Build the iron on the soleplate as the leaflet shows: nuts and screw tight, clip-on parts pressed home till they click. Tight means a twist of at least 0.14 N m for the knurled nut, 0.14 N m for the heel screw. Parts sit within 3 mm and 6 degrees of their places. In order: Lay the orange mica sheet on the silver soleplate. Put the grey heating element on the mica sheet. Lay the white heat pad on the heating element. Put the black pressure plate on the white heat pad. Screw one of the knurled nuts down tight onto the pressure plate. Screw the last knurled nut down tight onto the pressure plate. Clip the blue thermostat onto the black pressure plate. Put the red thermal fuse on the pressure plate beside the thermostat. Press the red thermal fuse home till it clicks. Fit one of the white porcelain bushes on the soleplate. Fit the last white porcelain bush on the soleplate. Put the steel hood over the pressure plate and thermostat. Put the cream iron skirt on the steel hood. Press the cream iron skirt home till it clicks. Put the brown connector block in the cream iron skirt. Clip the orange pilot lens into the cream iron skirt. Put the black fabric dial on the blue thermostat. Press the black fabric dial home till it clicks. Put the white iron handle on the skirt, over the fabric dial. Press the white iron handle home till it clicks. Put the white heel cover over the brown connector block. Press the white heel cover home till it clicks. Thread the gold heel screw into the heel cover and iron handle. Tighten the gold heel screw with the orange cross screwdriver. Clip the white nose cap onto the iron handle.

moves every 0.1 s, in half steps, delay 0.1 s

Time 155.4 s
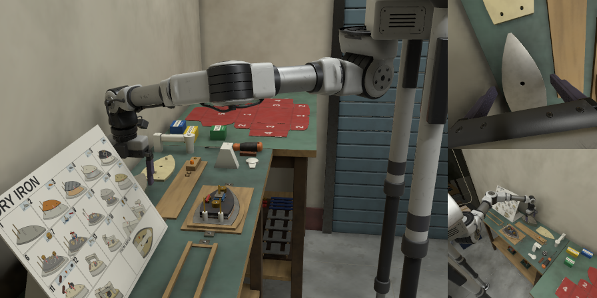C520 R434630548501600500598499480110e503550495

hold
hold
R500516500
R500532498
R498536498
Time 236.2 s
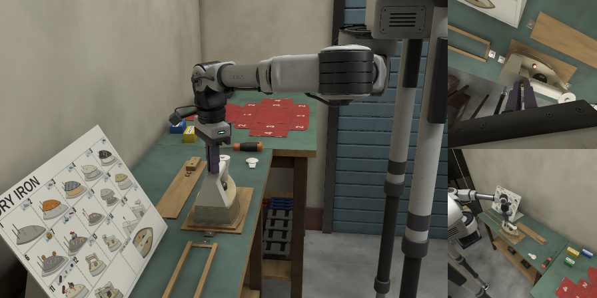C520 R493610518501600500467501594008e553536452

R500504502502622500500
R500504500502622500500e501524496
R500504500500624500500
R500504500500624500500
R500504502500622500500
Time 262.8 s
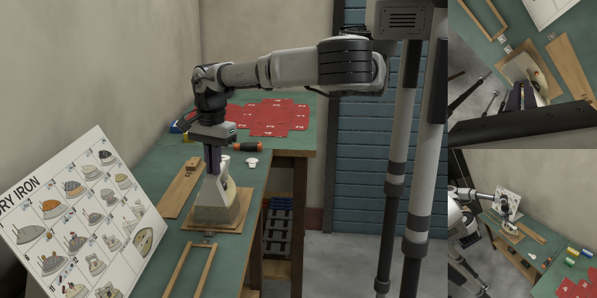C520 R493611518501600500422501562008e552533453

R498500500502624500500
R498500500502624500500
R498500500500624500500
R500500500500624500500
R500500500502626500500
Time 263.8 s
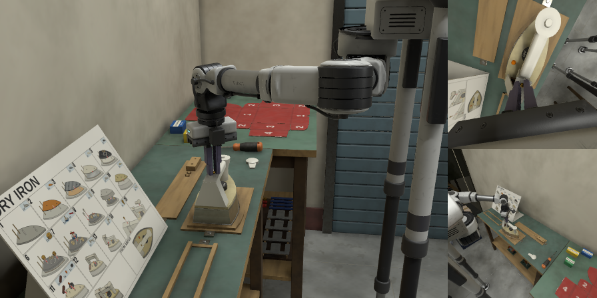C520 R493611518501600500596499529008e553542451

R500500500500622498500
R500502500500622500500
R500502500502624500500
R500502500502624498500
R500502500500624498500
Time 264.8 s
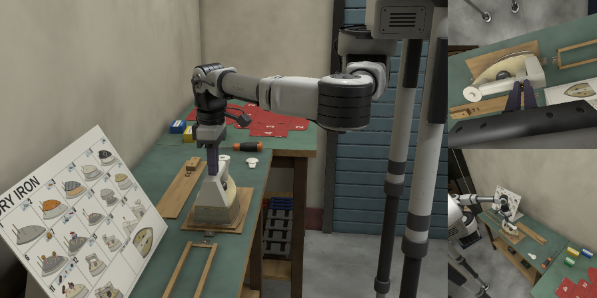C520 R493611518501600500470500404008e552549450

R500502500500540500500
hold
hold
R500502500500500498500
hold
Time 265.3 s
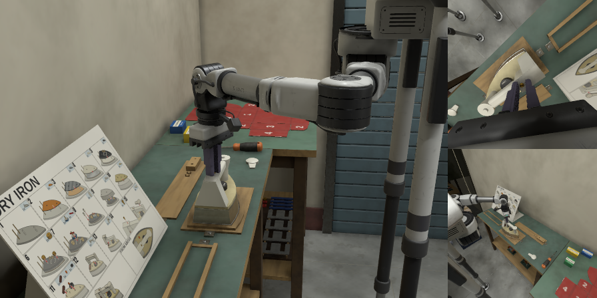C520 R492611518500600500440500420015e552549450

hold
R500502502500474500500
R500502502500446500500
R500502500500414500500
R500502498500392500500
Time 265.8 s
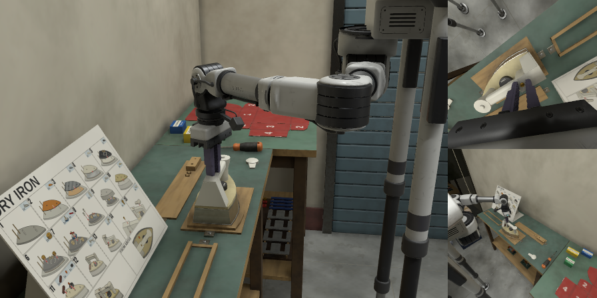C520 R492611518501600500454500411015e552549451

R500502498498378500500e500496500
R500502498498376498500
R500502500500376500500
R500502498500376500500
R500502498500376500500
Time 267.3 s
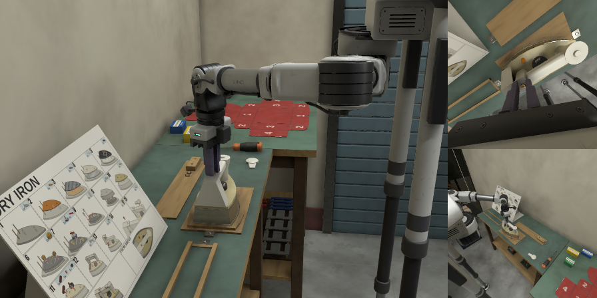C520 R492611518500600500541500591015e553540451

R500500502500378500500
R502500500498378500500
R502500500498376500500
R500500500500376500500
R498502500500380500500
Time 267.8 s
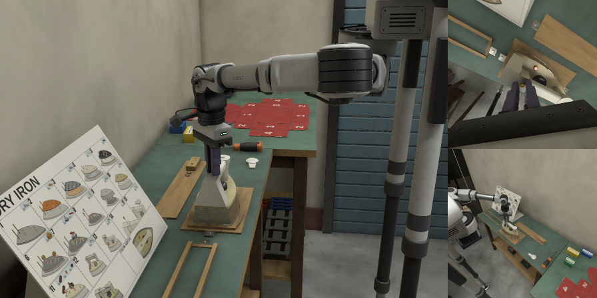C520 R493611518500600500439501579015e552535453

R498502500500402500500
R498500498500428500492e500494502
R500500498500460500500
hold
hold
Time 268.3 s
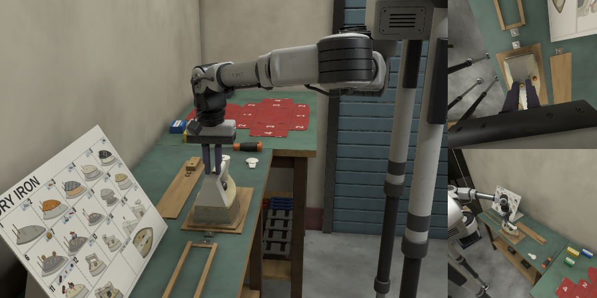C520 R492611518501600500401501515015e552532453

hold
hold
R498502500500504500500
R498502500500524500497
R498500500500550500500
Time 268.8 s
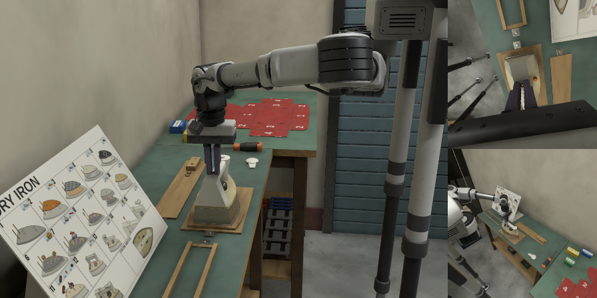C520 R493611517501600500401501515008e552532453

R498500502500582500500
R498502500500608500500
R500502500502620500500
R500502500502624500500
R500500500500624500500
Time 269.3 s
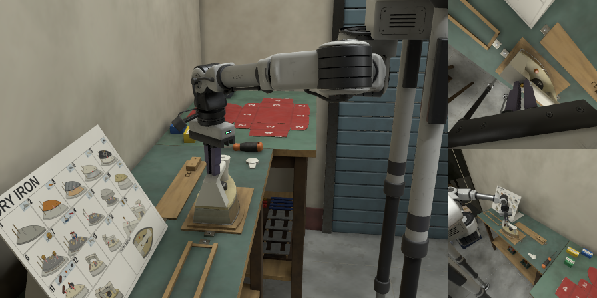C520 R493611518501600500437501578008e552535453

R500500500500624500500e501524494
R500500500500622500500
R500502500500622500500
R500502500500622500500
R500500500500624498500
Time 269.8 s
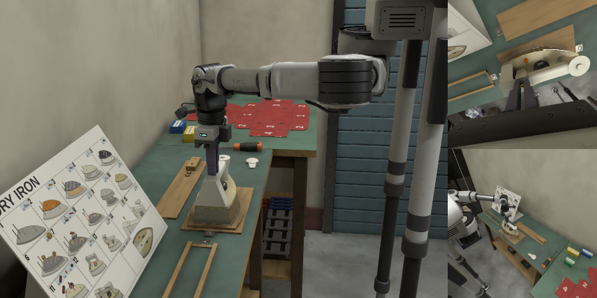C520 R492611518500600500539500592008e553540451

R500500500500624498500
R500502500502624500500
R500502498502622500500
R500500498500622500500e500518498
R500500498500624498500
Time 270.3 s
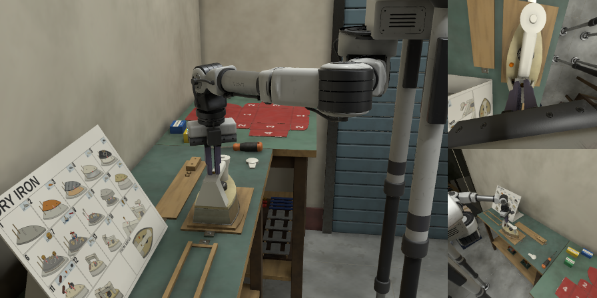C520 R493611518501600500600499508008e553543451

R500502498500624498500
R500502498500624500500
R498502498500624500500
R498502498500622498500
R498500498500622498500
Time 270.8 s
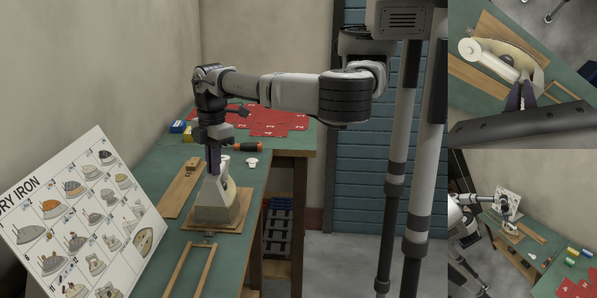C520 R493611518501600500553500415008e553547451

R498502498500624500500e498514500
R498502500500620500500
R498502500500600500500
R500502500500574498504
R500502500500540498500
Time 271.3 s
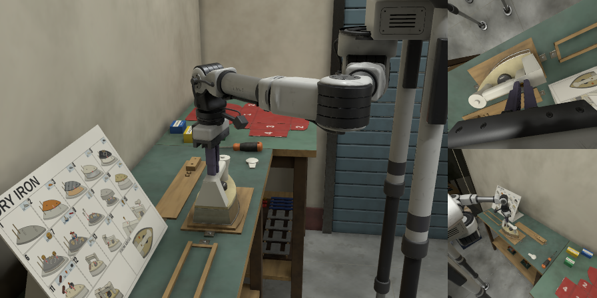C520 R492611518501600500456500410008e552549450

hold
R500502500500502500500
hold
hold
R500502500500500500500
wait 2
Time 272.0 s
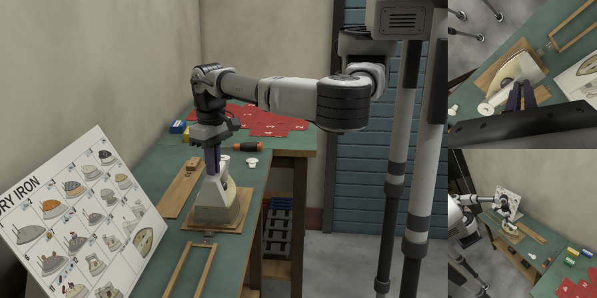C520 R493611518501600500440501420008e552549451

R500502500500500500510
R500500500500500500507
hold
hold
hold
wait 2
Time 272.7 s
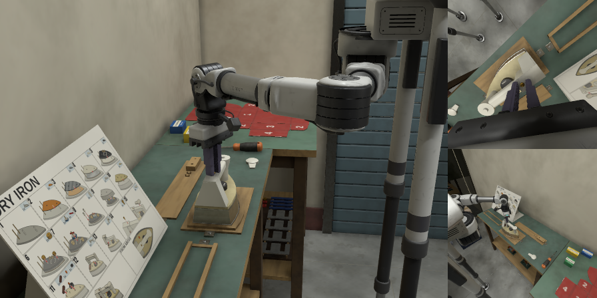C520 R493611518501600500440501420015e552549451

hold
R502482514
R503468532500494502500
R504468556502466510500
R503480575505436517533
R504492597510418521500e451498523
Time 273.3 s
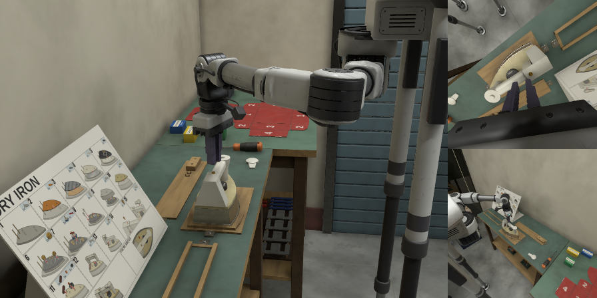C520 R493605526497600500453499411015e549546452

R505498613516414522500
R505502621520412521500
R505502623522412521500
R505500625526412520500
R507500625530414519500e401512584
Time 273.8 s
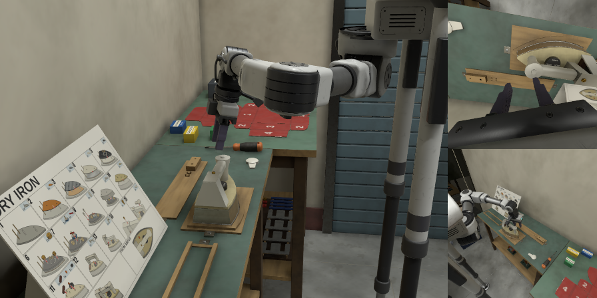C520 R494605555476597504527510404048e531545462

R509500622534416519500e403524596
R511500620538416518500e407530609
R513500620542418517500e415532620
R514500617544420519500e423538633
R520500614547422516500e436542637
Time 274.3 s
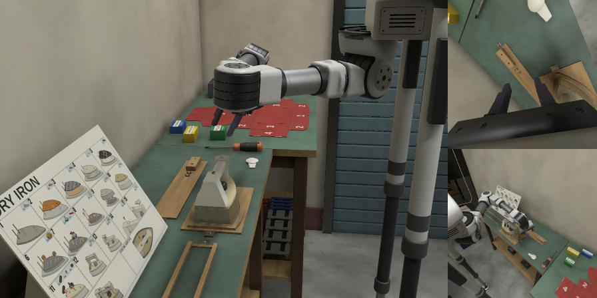C520 R497605586456590508578542453048e507550489

R525500611551424515500e452506644
R529500609555426515500e464460644
R531496608558428516500e478428654
R534496602561430514500e494440653
R539502595563432513500e505454647
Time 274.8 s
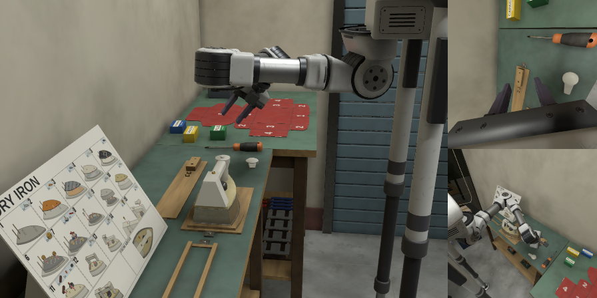C520 R504605614437577512576557531048e495547526

R539504583567436511500e522452640
R537510573567440513500e533448634
R536526567566448515500e541466631
R535544561562456518500e549490634
R529568538556466521500e547516618
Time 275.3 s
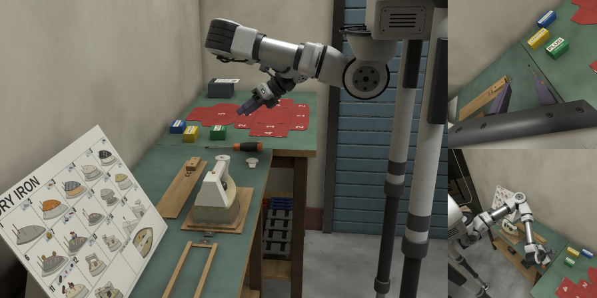C520 R513609634422560515538528588048e501536563

R520582511550472522500e536552593
R513582496537482516500e523570561
R511570492524488510500
R509550492
R507534495
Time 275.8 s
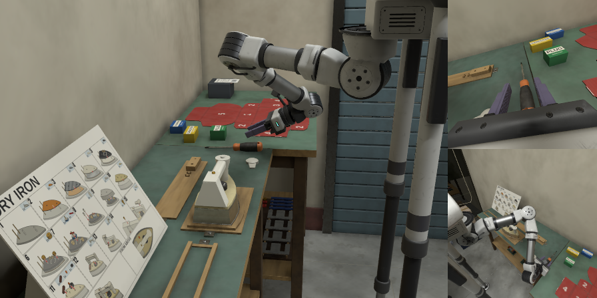C520 R517627636411543516518500598048e509547584

hold
R500506500
hold
hold
hold
R498514500
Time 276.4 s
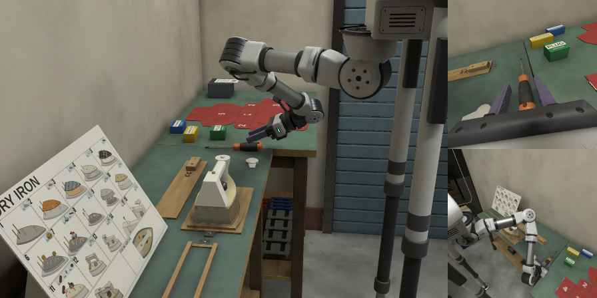C520 R518630635411543516518500598048e509551585

R496526501
R498534500
R500532500
R500526500
R500518500
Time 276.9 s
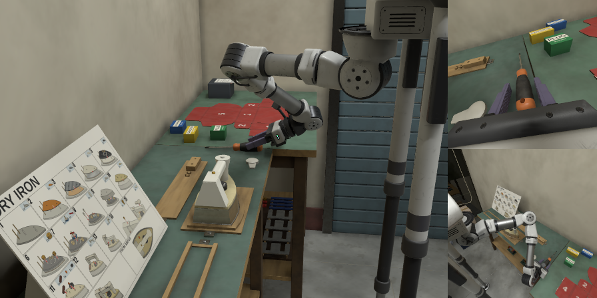C520 R517637635411543516518500598048e510556586

R500510502
hold
R500500500
R500500500502500500460
R500500500502500500460
R500500500500500500460
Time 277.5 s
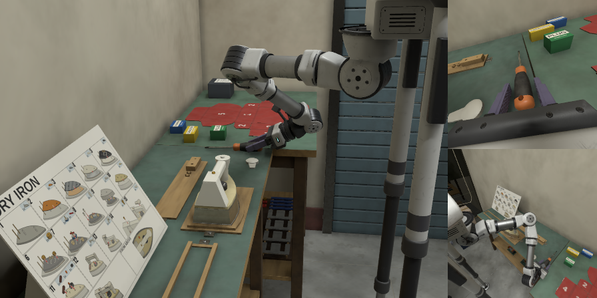C520 R517639636411543516518500598048e510557587

hold
R500500500500498500460
R500500500500500500490
R500500500500500500490
R500500500500500500490
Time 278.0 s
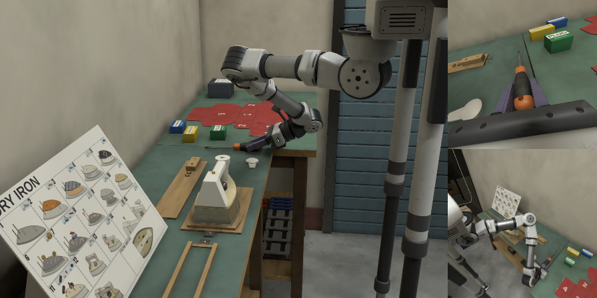C520 R517639636411543516518500598033e510558587

hold
hold
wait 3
R495478495
R487456486
R473442462
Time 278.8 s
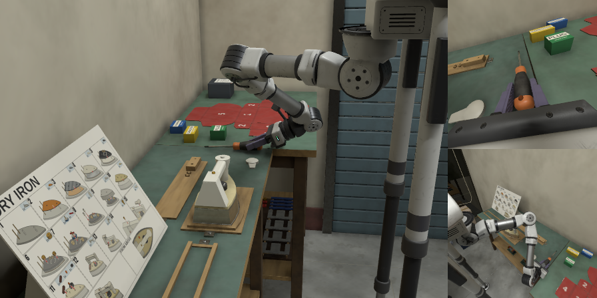C520 R517636635411543516518500598033e510557586

R459444438e469440440
R446446422e469430426
R442448421
R440448423505498491500
R438450425511496480500
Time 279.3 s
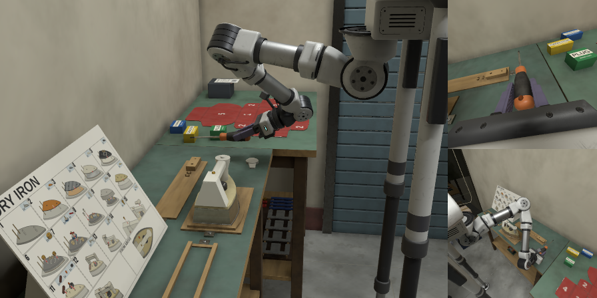C520 R505622618412544516518499598033e502540570

R438450425515494467500e491408331
R443450427519492460500e512406313
R449450428519490458500
R453452429517490458500e544454310
R459450426515488459500e549500303
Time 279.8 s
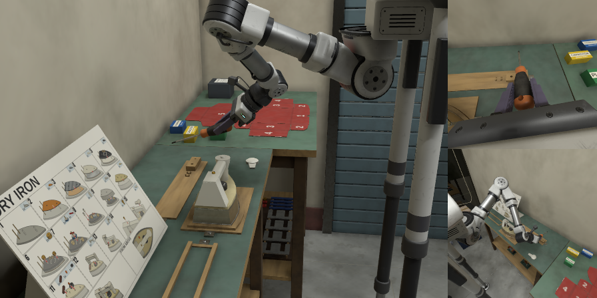C520 R491610600428567519507481598033e502518527

R462448419515486459500e555542304
R469444412515486459500e566564320
R474444407515484459500e571578346
R483444401513484457500e576560377
R493444398511484458500e579534405
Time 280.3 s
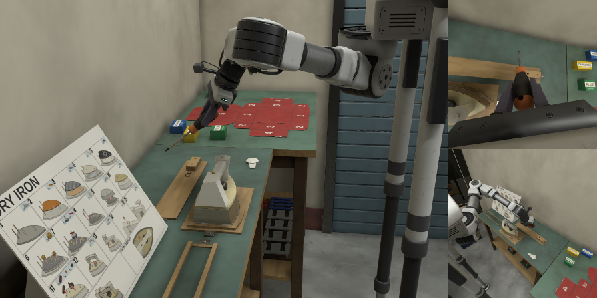C520 R483596579455587522486469594033e517527481

R502442396509484456500
R508444393507482456500
R513444388504482455500
R517444385502482455500
R521442385500482455500
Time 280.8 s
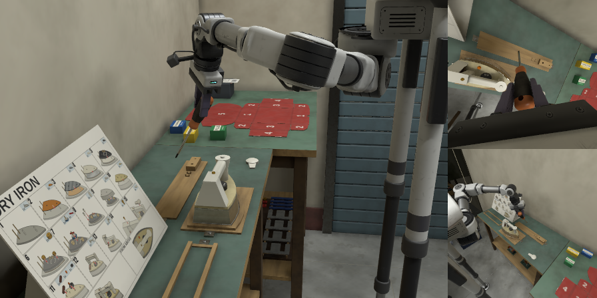C520 R484581551487596525460472588033e537532461

R521442385498482456500
R521446387496482454500
R520450393494482452500e522466500
R517466410493484461500
R514484427493488471500
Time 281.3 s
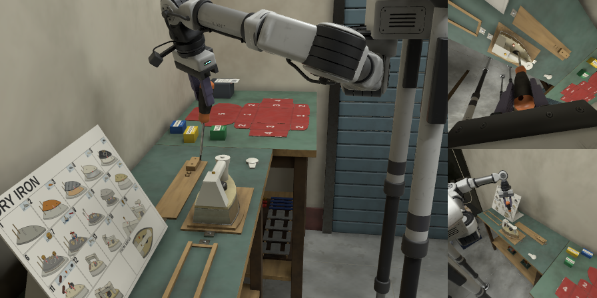C520 R489566523521594525440492580033e548528456

R512506451495494483500
R508516474
R505516491
hold
hold
